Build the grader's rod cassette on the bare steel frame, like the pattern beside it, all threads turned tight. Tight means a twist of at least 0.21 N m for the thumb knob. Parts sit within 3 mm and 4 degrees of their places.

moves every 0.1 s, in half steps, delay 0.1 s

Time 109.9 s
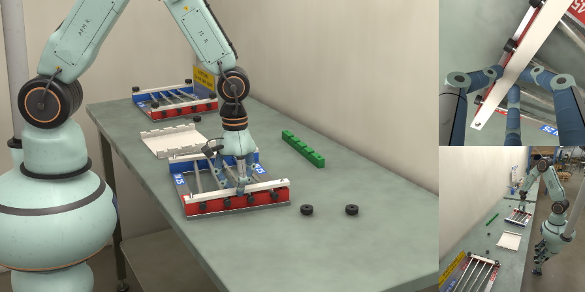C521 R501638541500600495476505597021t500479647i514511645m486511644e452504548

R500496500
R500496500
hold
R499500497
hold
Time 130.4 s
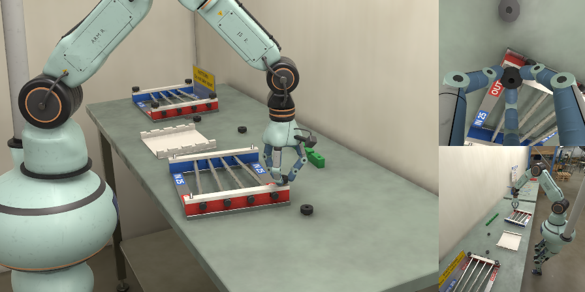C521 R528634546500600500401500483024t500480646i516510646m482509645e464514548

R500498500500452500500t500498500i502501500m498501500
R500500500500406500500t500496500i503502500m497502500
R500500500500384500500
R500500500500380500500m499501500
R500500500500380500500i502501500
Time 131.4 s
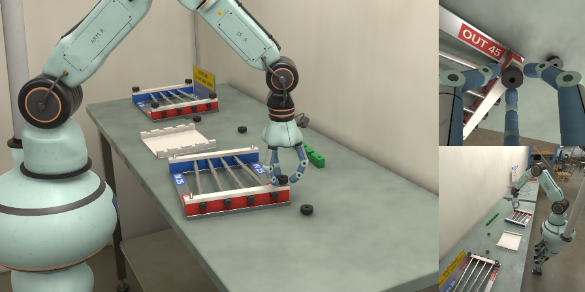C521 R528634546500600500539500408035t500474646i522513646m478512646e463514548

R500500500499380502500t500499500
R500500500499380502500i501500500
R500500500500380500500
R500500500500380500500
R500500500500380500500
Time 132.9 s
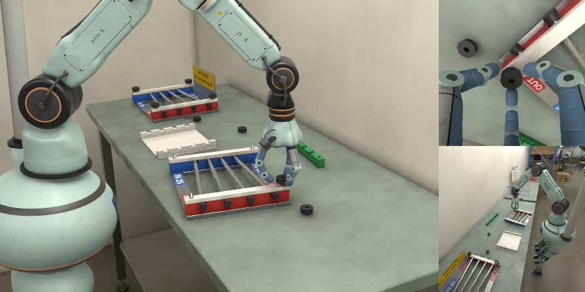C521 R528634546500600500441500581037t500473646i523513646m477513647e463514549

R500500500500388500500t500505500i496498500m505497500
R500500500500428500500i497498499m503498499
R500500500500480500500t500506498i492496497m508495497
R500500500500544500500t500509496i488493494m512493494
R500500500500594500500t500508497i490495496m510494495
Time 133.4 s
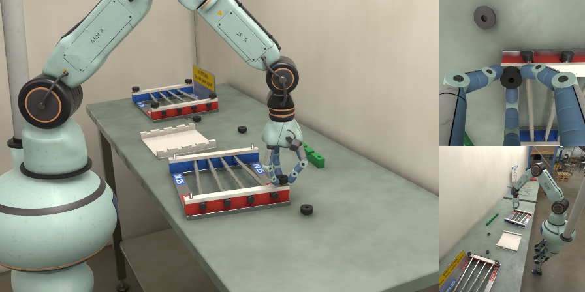C521 R528634546500600500406500534025t500479646i518510646m483510646e463514548

R500500500500614500500
R500500500500620500500t500508497i490495496m510493495
R500500500500622500500t500509496i489494494m511492494
R498500499501620498500i488494494m512492494
R498500499501620498500i489494495m511492494
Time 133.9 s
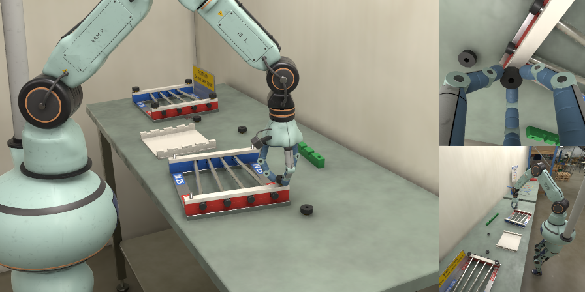C521 R528634546500600500485500599023t500480646i517510646m483510646e464514549

R499498497500620500500
R498498499502620501500
R498500499502620501500i489493494m512491493
R498500499500622500500
R498498499500622500500
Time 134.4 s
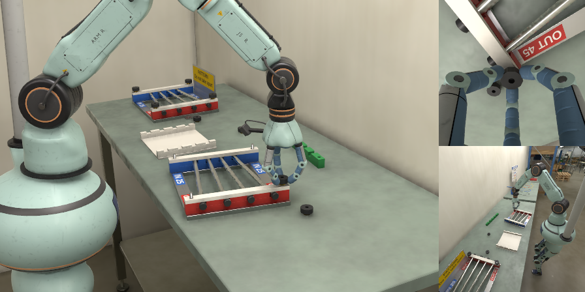C521 R529634546500600500583500556023t500480646i517510646m483510646e464514548

R498498499500620500500
R498500499501622498500
R498500499501620498500t500509496i487493494m512490493
R497498501502620501500
R497498501502620501500
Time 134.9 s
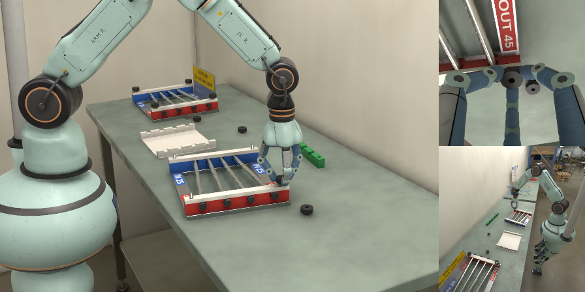C521 R529634546500600500587500450023t500480646i517510646m484510646e464514549

R497500501500620500500
R497498501500620500500
R497498501501620498500
R497500501501620498500
R499500502500620500500
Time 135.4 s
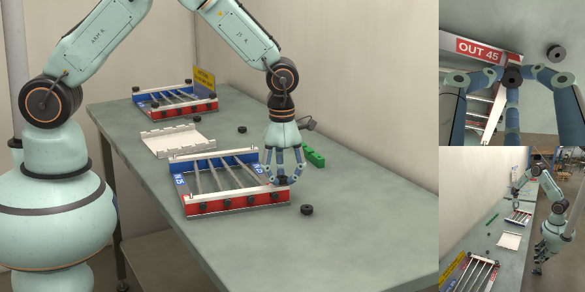C521 R528634546500600500492500400023t500480646i517510646m484510646e463514548

R499498502500620500500m511489493
R500498500500620500500
R500500500501620498500
R499500502501612498500
R499498502500570500500
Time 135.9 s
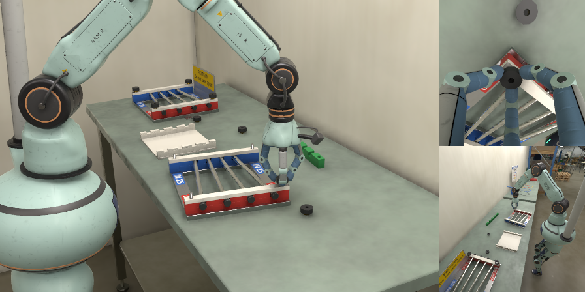C521 R528634546500600500407500463023t500480646i517510646m483509646e464514549

hold
R500500500500504500500
hold
Rt500508497i491495496m508493496
Rt500503499i497498499m503498499
R500498500500494500500t500499500i501501500m499501500
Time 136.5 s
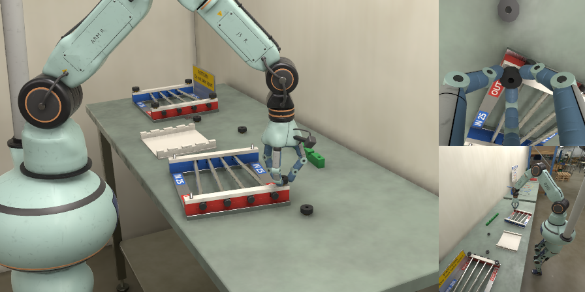C521 R528635546500600500401500483023t500479646i517509646m483509646e464514549

R500500500500452500500t500497500i503502500m497501500
R500500500500406500500t500496500i504502500m496502500
R500500500500384500500
R500500500499380502500
R500500500499382502500t500499500i502501500m498502500
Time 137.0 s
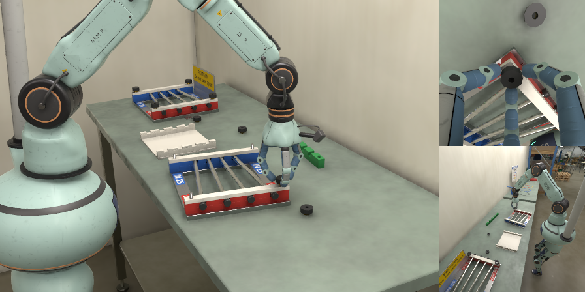C521 R528634546500600500427500432032t500475646i521512646m479511646e463514548

R500500500500380500500
R500500500500378500500t500499500i501501500
R500500500500380500500
R500500500500380500500
R500500500500380500500
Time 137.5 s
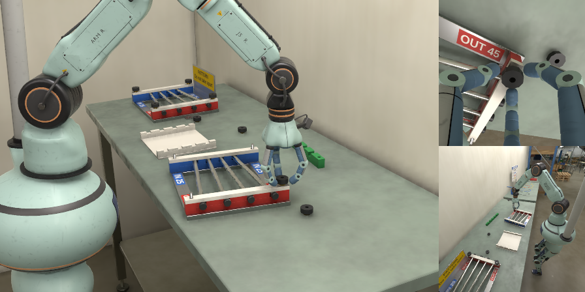C521 R528634546500600500529500404036t500474646i523513646m477513646e463514548

R500500500499380502500
R500500500497380501500
R500500500500380500500
R500500500500380500500
R500500500500382500500
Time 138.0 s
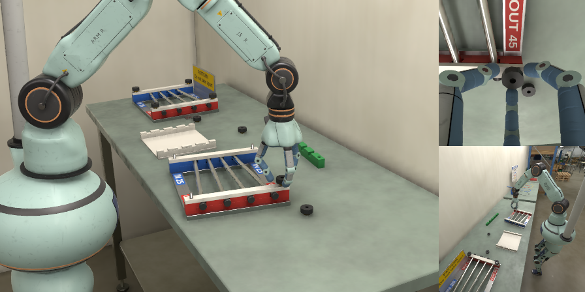C521 R528634546500600500599500485036t500474646i523513646m477513646e463514548

R500500500499380502500
R500500500497378501500
R502500501500378500500
R500500500500380500500
R500500500500380500500
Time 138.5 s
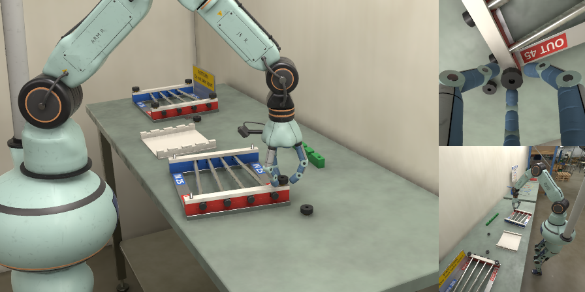C521 R528634546500600500556500583036t500474646i523513646m477513646e464514548

R500500500500382500500
R500500500498380499500
R500500500498380499500
R500500500499380502500t500505500i496498500m504498500
R500500500499380502500
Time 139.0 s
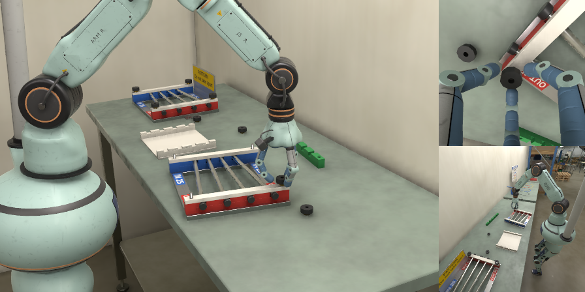C521 R528634546500600500450500587036t500474646i523513646m477513646e463514548

R500500500500386500500t500505500i496498500m504498500
R500500500500428500500t500502499i498499499m502498499
R500500500500482500500t500505498i494496497m506496497
R500500500500544500500t500509496i490494495m510494495
R500500500500594500500t500507497i492495496m508495496
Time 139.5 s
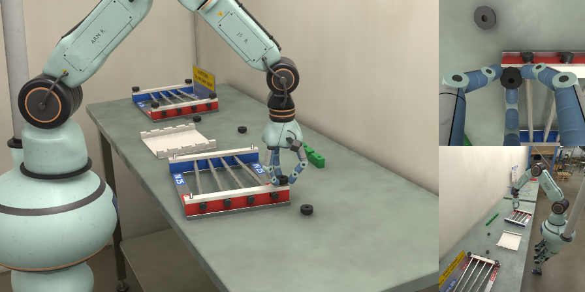C521 R528634546500600500404500529026t500478646i518510646m482510646e464514548

R500500500501616498500i492497497m507495497
R500498500501620498500t500507497i491497496m508494496
R500498500500622500500t500508497i489496496m509493496
R500500500500622500500t500509497i488495495m511492495
R500500500500620500500
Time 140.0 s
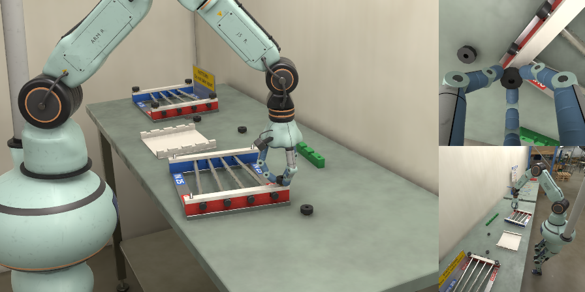C521 R528635546500600500474500597024t500480646i517509645m483511645e464514548

R500498500500620500500t500509496
R500500500500618500500m511492494
R500500500501618498500
R500500500501620498500
R500500500503622499500
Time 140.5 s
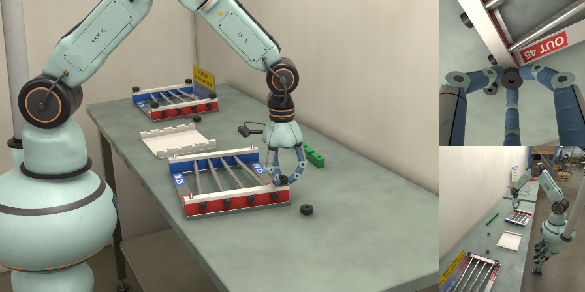C521 R528635546500600500575500566023t500480646i517509645m483511646e464514549

R498500499502620501500
R498500499500620500500
R498500499500620500500
R498498499501618498500t500508497i487496494m510490494
R498500499501622498500
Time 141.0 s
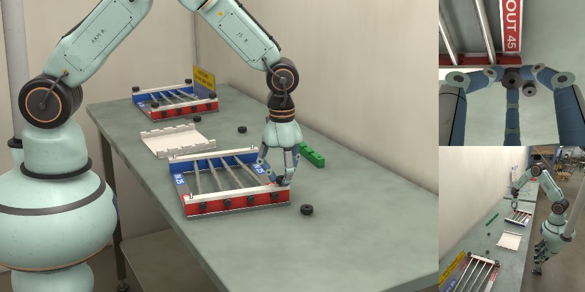C521 R528635546500600500592500460023t500480646i517509646m483511646e464514549

R498500499502620501500
R498500499502620501500
R498500499500620500500
R498500499500620500500
R498500499500622500500
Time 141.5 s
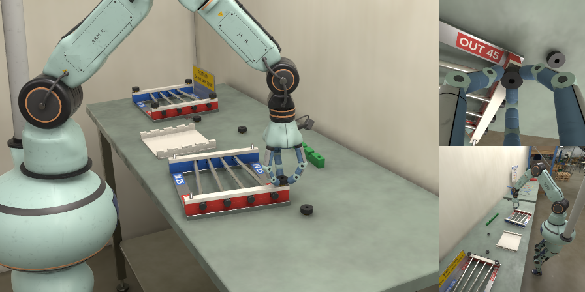C521 R529635546500600500504500400024t500480646i517510645m483510646e464514548

R497500501500620500500
R497500501501620498500
R497500501501620498500
R497500501500612500500
R497500501500570500500
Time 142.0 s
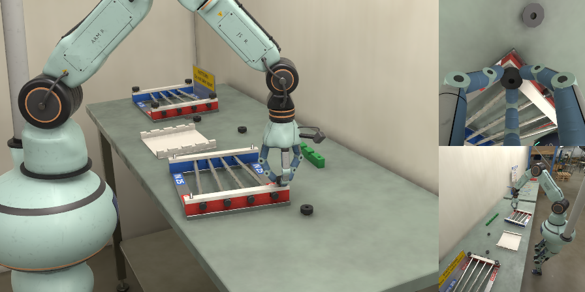C521 R529635546501600500412501453024t500480646i517510645m483510646e464514548

R499500502500524500500
hold
hold
R499500502500500500500t500507497i491497496m508494496
R497500501500494500500t500502499i497499499m503498499
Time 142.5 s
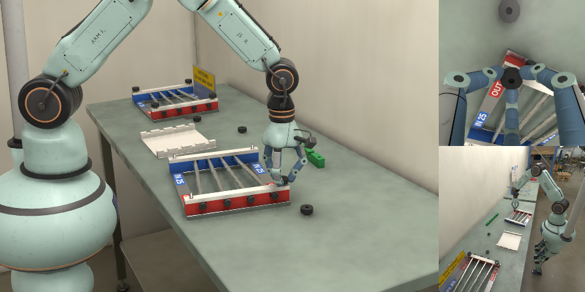C521 R528635546500600500401500483024t500480646i517510645m483510646e464514548

R497500501500452500500t500499500i501501500m499500500
R499500502499406502500t500497500i503502500m497502500
R499500502499384502500t500497500i503502500m497502500
R500500500500380500500
R500500500500380500500t500498500
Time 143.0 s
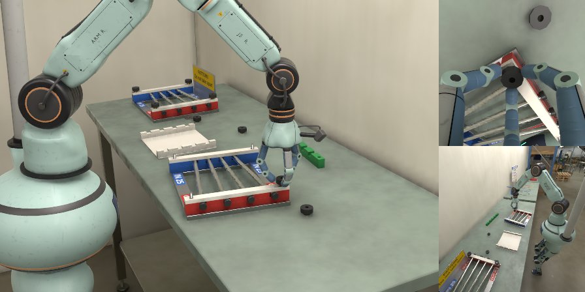C521 R528635546500600500434500425031t500476646i520512646m480511646e464514549

R500500500500380500500
R500500500500380500500t500499500i501500500m499501500
R501500498500380500500t500499500i502501500m498501500
R500500500498382499500
R500500500497382501500i502501501
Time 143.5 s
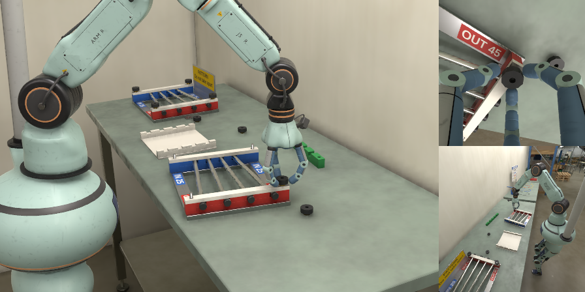C521 R528635546500600500539500408035t500474646i521512646m478512646e464514548

R500500500499382502500
R500500500499380502500
R500500500500380500500
R500500500500380500500
R500500500500380500500m500501501
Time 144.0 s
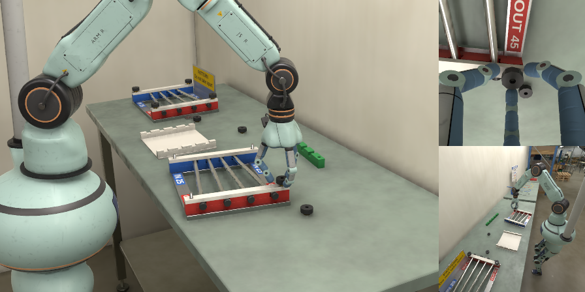C521 R528635546500600500600500494037t500474646i523513647m477513646e464514549

R500500500499380502500
R500500500499380502500
R500500500500380500500
R500500500498380499500
R500500500498382499500
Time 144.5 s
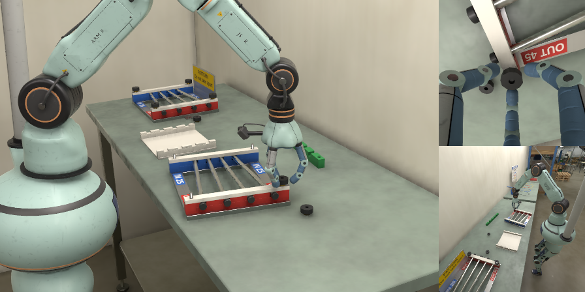C521 R528635546500600500548500587037t500474646i523513647m477514647e464514548

R500500500499382502500
R500500500499380502500
R500500500500380500500
R500500500500380500500t500504500i496497500m505497500
R500500500500380500500
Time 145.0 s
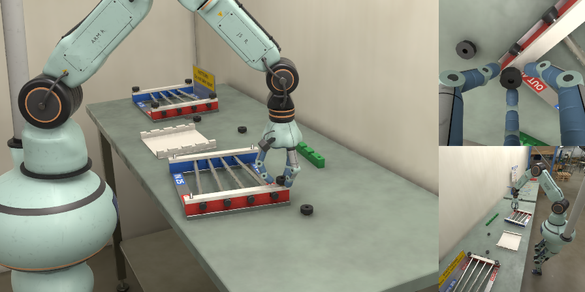C521 R528635546500600500443500582037t500474646i523513647m477514647e464514548

R500500500500390500500t500504500i495498500m505496500
R500500500500430500500i498499500m501499499
R500500500500480500500t500504498i495497497m505496497
R500500500500542500500t500509496i489494494m512494494
R500500500500590500500t500508497i491495496m511495495
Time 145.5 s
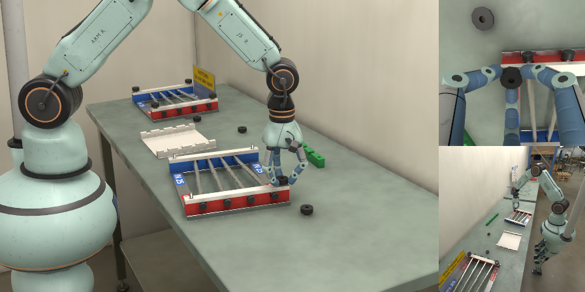C521 R528635546500600500407500536026t500478646i518510646m482510646e464514548

R500498500500612500500t500509497i490495496m511493495
R500498500500614500500t500510496i488494495m512492494
R498498499500616500500t500511495i486494493m514490492
R498498499501616498500t500513494i484493491m516489491
R498500499501616498500i483492491m517489490
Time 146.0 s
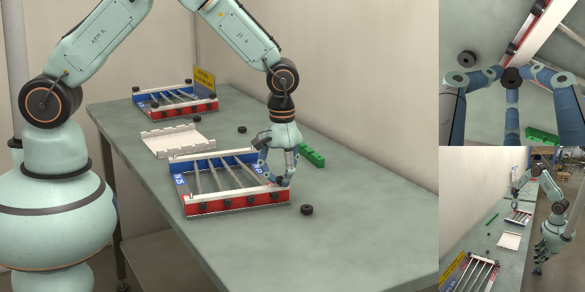C521 R528635546500600500483500599023t500479646i517509645m483510646e464515548

R500498500500616500500
R500498500500614500500
R498498499500614500500
R498498499502616501500
R498498499502616501500
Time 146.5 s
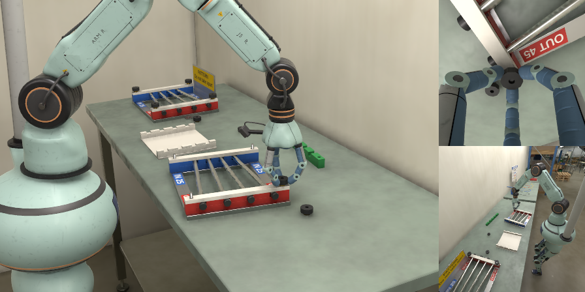C521 R528635546500600500579500561023t500480646i517509645m483511646e464514549

R498498499501616498500
R498498499501614498500
R498498499500614500500i483493491m516488490
R498498499500614500500
R498498499500616500500
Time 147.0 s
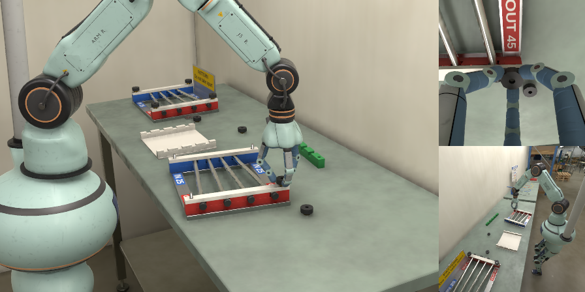C521 R528635546500600500592500460023t500480645i517509645m484511646e464515549

R498498499503616499500
R498498499501616498500i481495491m515486491
R498498499500614500500
R499498502500608500500i478499490m512484491
R500498500500602500500i477501491m510482491
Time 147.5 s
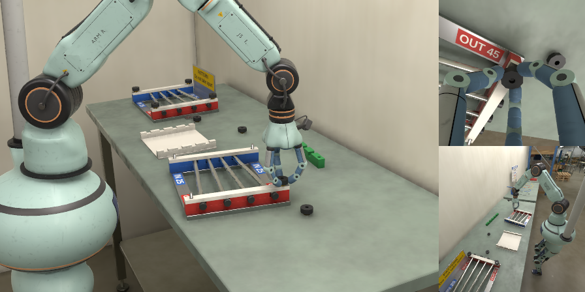C521 R528635546500600500510500401023t500481645i520504645m488514645e464515549

R500498500501596498500i476503491m509480491
R498498499501588498500i476504491m508478491
R498498499500558500500i476505490
Ri476504490m506476491
hold
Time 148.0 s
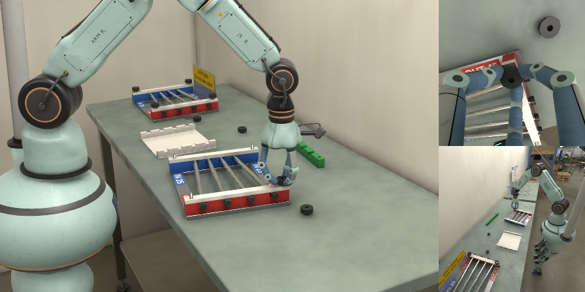C521 R528635546500600500444500417022t500479646i518507645m490514645e464515548

hold
hold
R500498500500504500500
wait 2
R500496500t501507497i490498496m503488496
Rt500501500i500499500m501500500
Rt500498500i502501500m498501500
R502496501t500496500i502503500m496502500
Ri502503500m496501500
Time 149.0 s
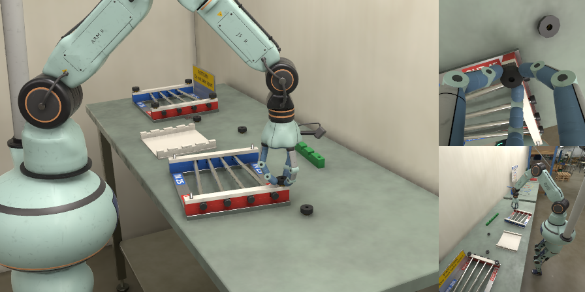C521 R528635546500600500444500417026t500478646i520508646m489516646e464514548

Ri502502500
Rm498500500
Ri501502500m494499500
R498502499t500499501m493498501
Ri501502501m493497501
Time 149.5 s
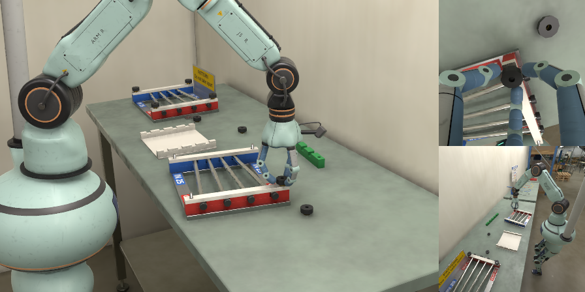C521 R528634546500600500443500418033t500475646i522511646m484517645e464514549

R500502500
Rt500499500
Ri501501500
hold
R500488500500498500500m499500500
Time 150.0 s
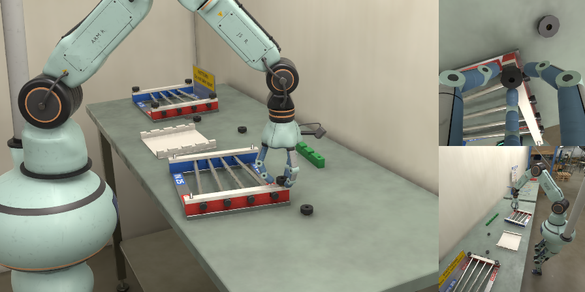C521 R528635546500600500443500418037t500473647i523513647m477514646e464514548

R501468498500496500500
R504462493500476500500
R509474486500442500500
R515490482500418500500
R517498480499410502500
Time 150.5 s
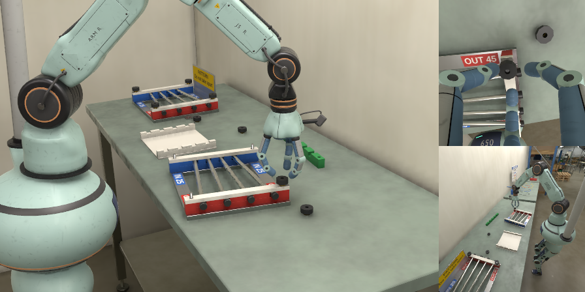C521 R530628544500600500470500405038t500473647i524513647m477514646e461512548

R517500480499408502500
R515500480500408500500
R515500480500408500500
R515500480500408500500
R515500480500408500500
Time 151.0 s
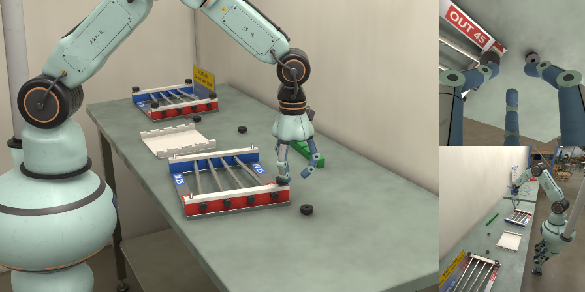C521 R534628538500600500553500415038t500473647i524513647m477514646e464515545

R516500478498408499500
R516502478498406499500t500499500m499500500
R517502480500408500500
R517508480500410500500
R515520482499414502500
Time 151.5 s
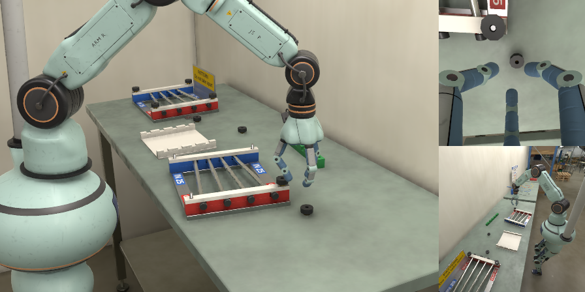C521 R539628533500600500599500485039t500472647i524513647m476514646e467518542

R511534487499434502500
R507542492500464500500
R501536496501486498500
hold
R499504502498500499500
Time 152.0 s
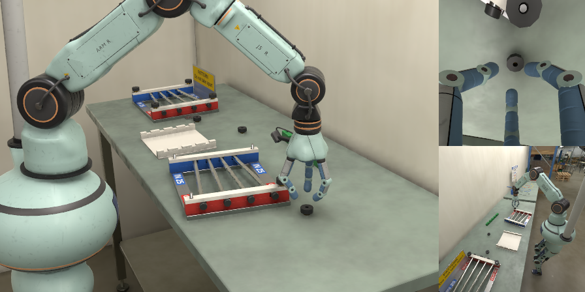C521 R541637530500600501597500526039t500472647i524513647m476514646e471523540

hold
R500500500500500500500
hold
hold
R503522503
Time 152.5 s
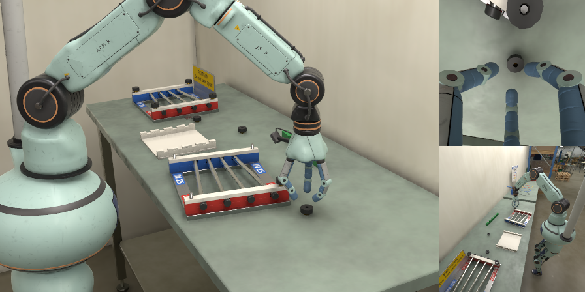C521 R541637530500600500597500526039t500472647i524513647m476514646e471523540

R508544507
R506550506
R501542503
R500524500
R500508500
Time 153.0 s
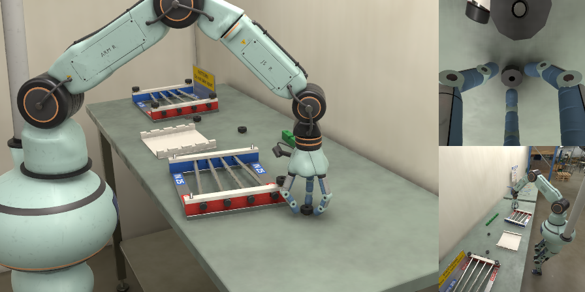C521 R542647531500600500597500526039t500472647i524513647m476514646e475529541

hold
Rt500505500i495498500m504498500
hold
Rt500505500i495498500m504498500
Rt500504500i497498500m504498500
Rt500503499i497498499m503498499
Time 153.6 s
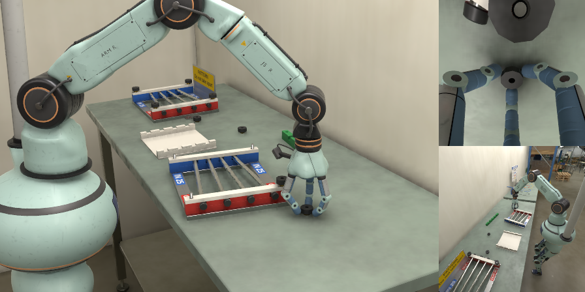C521 R542647531500600500597500526030t500477647i519512647m479512646e476530540

Rt500507498i492495497m507496497
Rt500510496i487492494m512493495
Rt500511495i486492493m513493494
Ri488492493
Rt500509496i489493494m510494495
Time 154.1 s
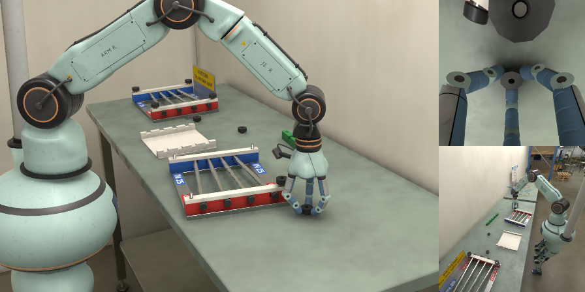C521 R542647531500600500597500526024t500480646i516510646m483510646e476530540

hold
Rt500509496i489492494m511493495
hold
R500496500
R498474499500498500500
R494448500500494500500
